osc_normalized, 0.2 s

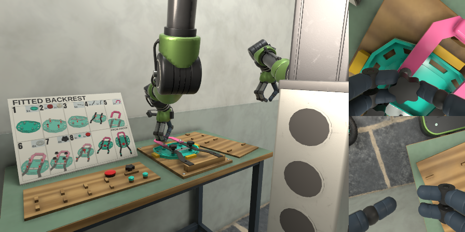R 307 -426 224, 0 0 -100, 15 99 0, 23, tips 0 -20 129, 12 20 131, -12 20 131. L 512 6 62, 0 0 -100, 49 -87 0, 17, tips 0 18 129, 12 -17 130, -12 -17 130. Base. Camera -286 511 355, 81 -56 -19, -57 -82 0

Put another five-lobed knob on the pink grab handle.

[0.000, 0.000, 0.000, 0.000, 0.000, 0.000, 0.63, 0.000, 0.000, 0.000, 0.000, 0.000, 0.000, 0.000, 0.000, 0.000, 0.008, 0.005, -0.003, 0.000, 0.000, 0.000, 0.96, 0.000, 0.000, 0.000, 0.000, 0.000, 0.000, 0.000, 0.000, 0.000, 0.000, 0.000, 0.000]
